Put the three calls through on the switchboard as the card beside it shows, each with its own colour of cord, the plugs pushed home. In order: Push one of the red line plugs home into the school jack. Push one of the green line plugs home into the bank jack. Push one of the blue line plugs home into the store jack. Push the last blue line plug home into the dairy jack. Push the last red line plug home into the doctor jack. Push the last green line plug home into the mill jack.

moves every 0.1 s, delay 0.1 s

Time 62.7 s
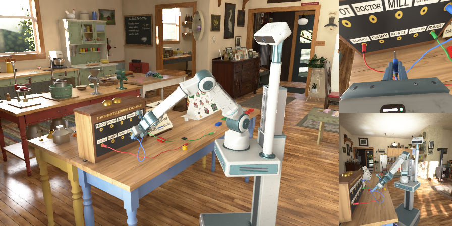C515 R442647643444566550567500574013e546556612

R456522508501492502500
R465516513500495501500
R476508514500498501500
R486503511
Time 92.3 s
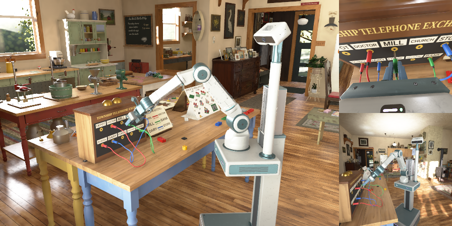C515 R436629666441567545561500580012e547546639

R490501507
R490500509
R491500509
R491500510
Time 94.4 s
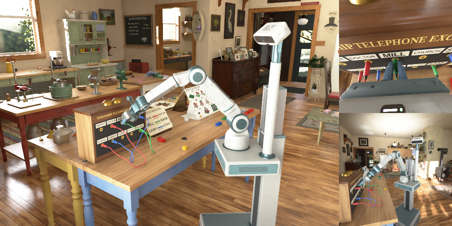C515 R428630671441567545560500580012e542550643

R502500500500500500500
hold
R502499499
hold
hold
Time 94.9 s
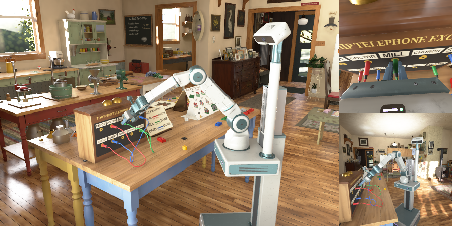C515 R429630671440567544560500580012e542550643

R501499500500500500500 B500500500
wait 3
R500500500
hold
hold
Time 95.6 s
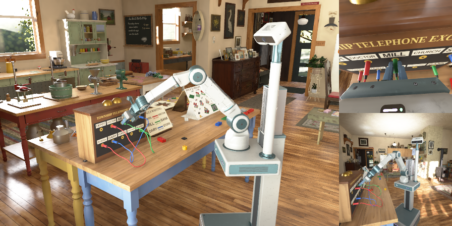C515 R429630671440567544560500580012e542550643

hold
R500500500500500500516
hold
hold
hold
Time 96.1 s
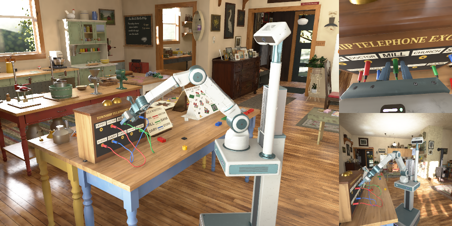C515 R428630671440567544560500580028e542550643

hold
R503498499
R506495497500501500500
R510488493
R514482488
R520475484
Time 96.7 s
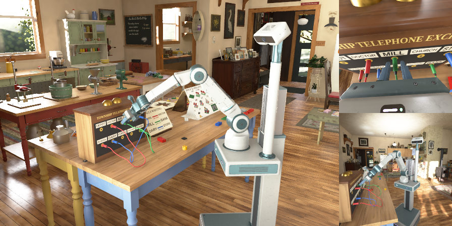C515 R431627670441567545561500579028e544548642

R525469481
R527465479
R528465479
R525469481
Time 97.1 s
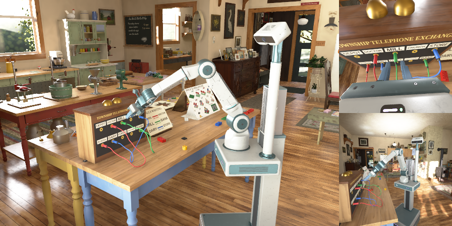C515 R440615662440567545561501580028e556540641

R521474484
R515481489
R510488493
R505494496
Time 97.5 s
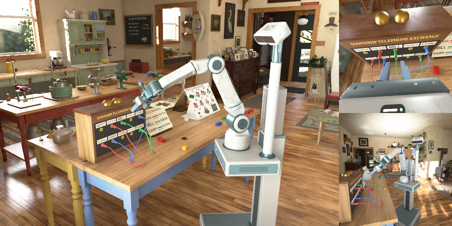C515 R450603655441567545561500580028e567533642

hold
R500499500
hold
hold
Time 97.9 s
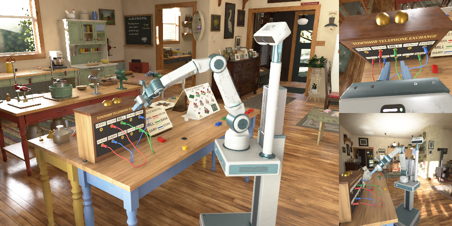C515 R451602655441567545561500580028e568533642

hold
hold
hold
hold
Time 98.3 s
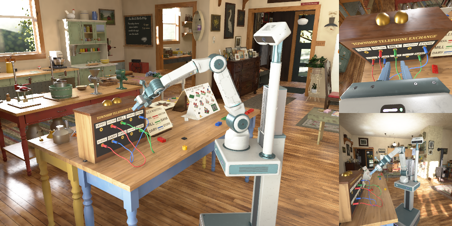C515 R451602655441567545561500580028e568533642

hold
hold
hold
hold
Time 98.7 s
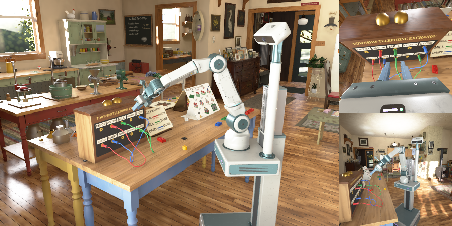C515 R451602655441567545561500580028e568533642

done
